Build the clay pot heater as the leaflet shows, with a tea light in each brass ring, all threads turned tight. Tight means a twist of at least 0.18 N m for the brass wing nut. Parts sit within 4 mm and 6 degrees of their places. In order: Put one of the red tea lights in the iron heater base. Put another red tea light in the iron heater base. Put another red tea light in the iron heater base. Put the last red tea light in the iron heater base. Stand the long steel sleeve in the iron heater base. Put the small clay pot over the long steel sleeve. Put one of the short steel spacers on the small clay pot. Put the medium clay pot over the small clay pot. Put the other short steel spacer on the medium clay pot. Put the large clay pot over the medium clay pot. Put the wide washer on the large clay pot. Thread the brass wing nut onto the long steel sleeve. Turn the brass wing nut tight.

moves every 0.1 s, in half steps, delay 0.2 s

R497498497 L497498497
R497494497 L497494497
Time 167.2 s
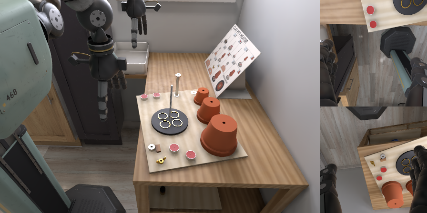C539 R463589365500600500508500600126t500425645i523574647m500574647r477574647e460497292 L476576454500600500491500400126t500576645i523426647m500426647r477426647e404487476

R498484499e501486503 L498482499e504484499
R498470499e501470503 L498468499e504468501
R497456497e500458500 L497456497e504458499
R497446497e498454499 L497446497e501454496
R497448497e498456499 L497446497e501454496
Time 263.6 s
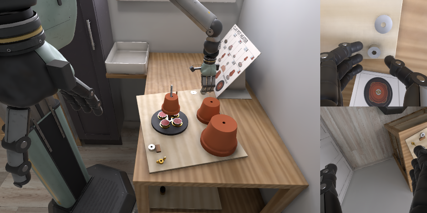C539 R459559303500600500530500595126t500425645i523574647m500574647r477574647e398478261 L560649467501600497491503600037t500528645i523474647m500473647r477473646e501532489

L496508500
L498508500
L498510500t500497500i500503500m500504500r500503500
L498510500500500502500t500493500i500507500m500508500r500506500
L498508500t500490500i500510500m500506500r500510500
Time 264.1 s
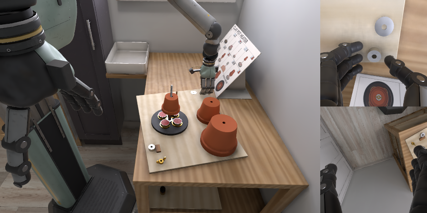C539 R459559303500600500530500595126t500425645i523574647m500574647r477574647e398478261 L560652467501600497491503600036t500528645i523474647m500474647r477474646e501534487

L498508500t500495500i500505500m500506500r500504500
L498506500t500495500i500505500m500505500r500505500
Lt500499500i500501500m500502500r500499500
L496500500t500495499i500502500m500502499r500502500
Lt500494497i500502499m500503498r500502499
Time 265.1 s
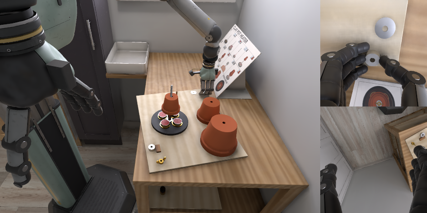C539 R459559303500600500530500595126t500425645i523574647m500574647r477574647e398478261 L559654467500600497491503600020t500518644i523485646m500480647r477484645e502536486

L479430484
L465414470m500507498
L450404455
L439406444e485452531
L432408433e486456521
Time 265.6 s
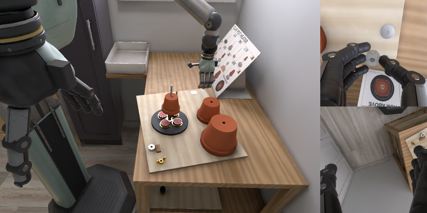C539 R459559303500600500530500595126t500425645i523574647m500574647r477574647e398478261 L553636461500600497491503600020t500518644i523486645m500480647r477485645e498525496

L433414429e493464509
L431418423e500466498
L431422421
L430426419e512464477
L432432417e517452466
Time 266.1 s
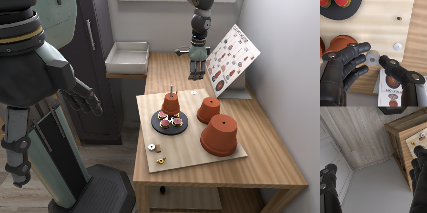C539 R459559303500600500530500595126t500425645i523574647m500574647r477574647e399477261 L535613441501600497491503600020t500518644i523486645m500480647r477485645e495515499

L430438411e523442448
L433446409e526446438
L440464416e526466438
L453482431e524484444
L469500453
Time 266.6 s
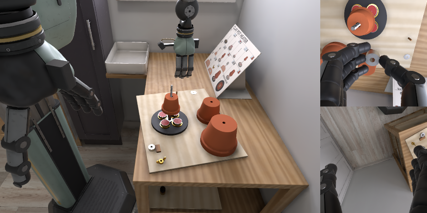C539 R459559302500600500530500595126t500425645i523574647m500574647r477574647e398477261 L518598418501600498491502600020t500518644i523486645m500480647r477485645e501502487

L482514476
L493512493
hold
hold
hold
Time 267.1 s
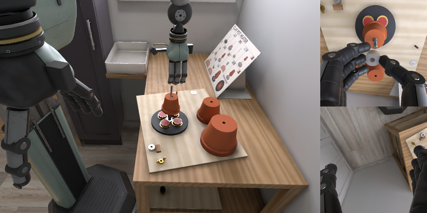C539 R459559303500600500530500595126t500425645i523574647m500574647r477574647e398477261 L514600411500600497491503600020t500518644i523486645m500480647r477485645e504503481

L498500500
L496502502
L492502503
L490502503498500500500
L490502503
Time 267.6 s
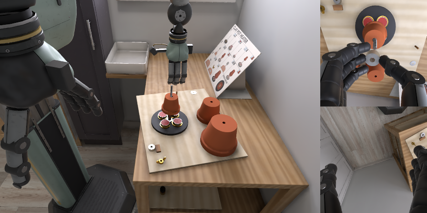C539 R459559302500600500530500595126t500425645i523574647m500574647r477574647e398477261 L513600411500600497491503600020t500518644i523486645m500480647r477485645e503503481

L490504503498500502500
L492506503498500502500
L494506501498500500500
L494506501498500500500
L494506501
